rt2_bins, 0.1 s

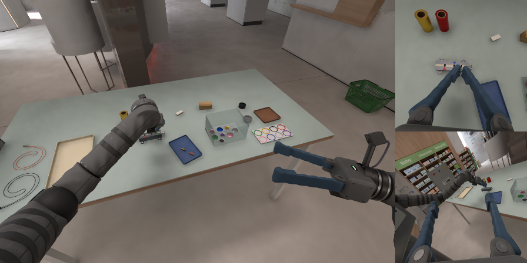R 331 -233 1084, 50 86 -7, 79 -49 -38, 124. L 720 112 863, 59 5 -80, 8 -100 0, 5. Camera 101 -10 1430, 71 -9 -70, -13 -99 0

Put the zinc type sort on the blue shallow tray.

0 128 128 128 128 128 128 0 122 114 124 127 129 121 255
